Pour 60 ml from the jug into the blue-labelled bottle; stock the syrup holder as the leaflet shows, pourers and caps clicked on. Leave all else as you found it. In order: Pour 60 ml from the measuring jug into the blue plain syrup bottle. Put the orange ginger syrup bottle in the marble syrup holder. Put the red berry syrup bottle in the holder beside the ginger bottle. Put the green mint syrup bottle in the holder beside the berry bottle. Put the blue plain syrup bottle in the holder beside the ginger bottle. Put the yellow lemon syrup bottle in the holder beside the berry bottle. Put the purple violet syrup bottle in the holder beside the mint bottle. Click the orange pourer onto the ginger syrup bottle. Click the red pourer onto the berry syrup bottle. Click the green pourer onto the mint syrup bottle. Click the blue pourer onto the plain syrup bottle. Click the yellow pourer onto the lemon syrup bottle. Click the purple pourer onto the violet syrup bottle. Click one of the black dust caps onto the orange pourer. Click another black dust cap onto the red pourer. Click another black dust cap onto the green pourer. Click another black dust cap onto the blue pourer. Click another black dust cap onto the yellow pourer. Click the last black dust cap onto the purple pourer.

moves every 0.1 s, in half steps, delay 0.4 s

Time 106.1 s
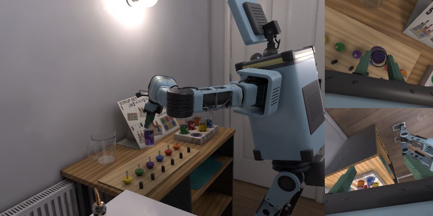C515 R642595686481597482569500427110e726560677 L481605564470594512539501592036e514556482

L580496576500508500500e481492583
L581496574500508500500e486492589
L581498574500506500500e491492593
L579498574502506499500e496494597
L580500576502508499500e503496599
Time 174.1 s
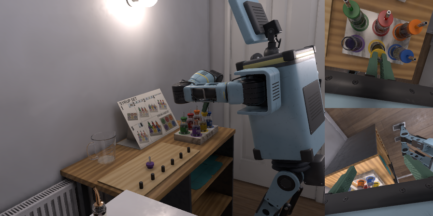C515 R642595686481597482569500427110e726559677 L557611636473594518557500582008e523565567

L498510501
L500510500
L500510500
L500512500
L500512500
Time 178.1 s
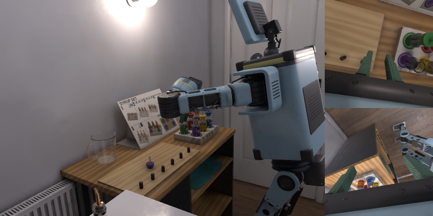C515 R642595686481597482569500427110e726559676 L521613594473595518557500582029e507566513

L436522415
L434520417
L436522415
L436524415
L440526420
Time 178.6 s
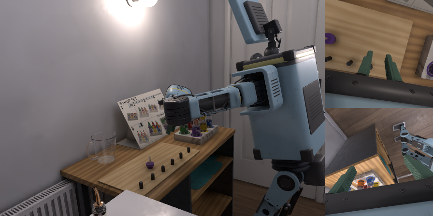C515 R642595686481597482569500427110e726559676 L503619571474595518557500582029e513565484

L444528427
L457526445
L474522464
L488512484
hold
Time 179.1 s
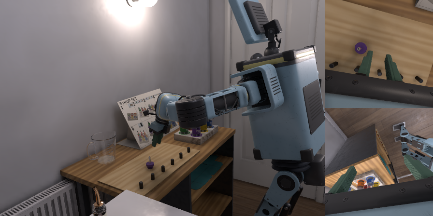C515 R642595686481597482569500427110e726559676 L486626549474595518557500582029e524561466

L500500500
hold
L500504500
L498518501
L498534501501500502500
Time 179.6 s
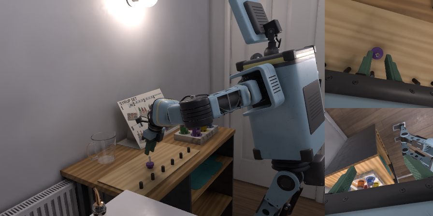C515 R642595686481597482569500427110e726559676 L479630540474595518557500582029e527560463

L498542501
L499544498
L500538500
L500528500
L500516500
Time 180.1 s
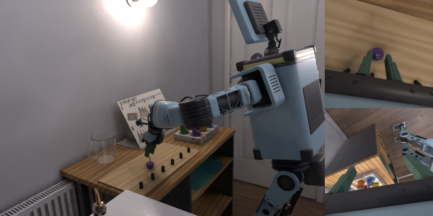C515 R642595686481597482569500427110e726559677 L479634540473595518557500582029e526561463

hold
L500500500
L500500500500500500471
hold
hold
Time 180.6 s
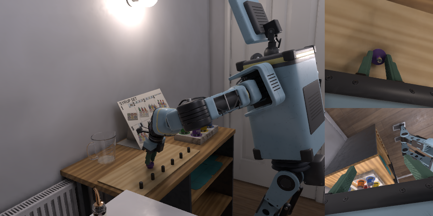C515 R642595686481597482569500427110e726559677 L479643540473594519557500582029e525563465

hold
hold
hold
hold
hold
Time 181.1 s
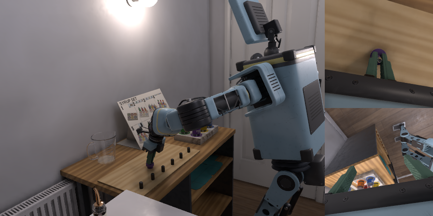C515 R642595686481597482569500427110e726559677 L479643540473594519557500582008e525563465

L509482513
L523464528
L540458548
L553460566
L561464574e471504538
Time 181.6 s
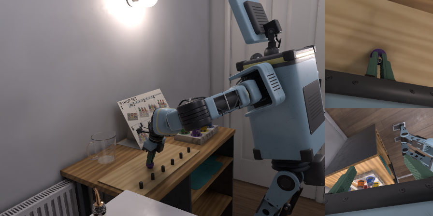C515 R642595686481597482569500427110e726559677 L479643540473594519557500582008e525563465

L564464577
L564466577
L564468577
L564468577
L564468577
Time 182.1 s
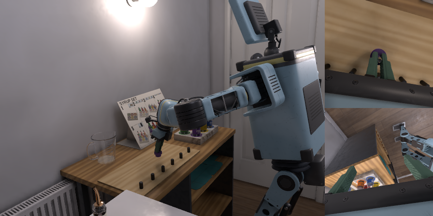C515 R642595686481597482569500427110e726559677 L491633554473594519557500582008e521564470

L564468577
L563468576
L563468576500500497500
L564468577e482494605
L564468577
